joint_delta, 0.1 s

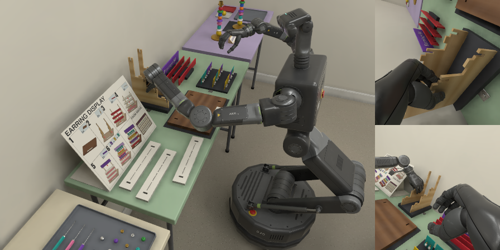R joints 67 74 -36 127 -85 39 -159, 460 -165 241, 25 60 -76, 71 42 56, 29, tips 15 25 124, 21 69 126, 4 69 126, -12 70 122, -27 72 109. L joints 85 27 -47 57 80 -70 -81, 731 189 109, 56 6 -82, -4 100 5, 1, tips 15 -38 124, 20 -55 125, 4 -54 125, -13 -52 122, -27 -52 110. Torso joints 176. Base. Camera -24 1233 977, 34 -67 -66, -89 -46 0

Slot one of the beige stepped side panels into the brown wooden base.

R500501500501501499500501t500500500i500501500m500500500r500500500l500500500 L520498503499500482511499t502485495i500508497m500504498r501504498l500500500
